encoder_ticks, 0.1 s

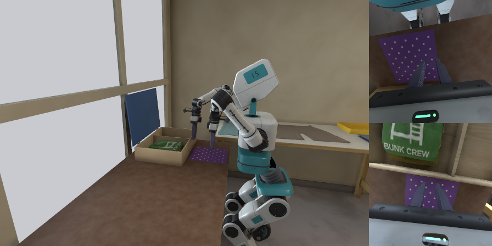R joints 135 21 -125 95 -50 69 56, 463 -85 124, 7 7 -100, 1 -100 -7, 31. L joints 142 19 -113 120 -48 62 82, 309 23 120, 5 -9 -99, 0 100 -9, 34. Torso joints 204. Base. Camera 173 1303 631, 24 -93 -27, -97 -25 0
3580,2286,627,3133,1481,2838,2680,31,3660,2264,761,3411,1497,2757,2984,34,204,0,0,2048

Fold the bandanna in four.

3575,2276,616,3138,1486,2835,2682,31,3663,2198,787,3414,1517,2733,3039,34,204,0,0,2048
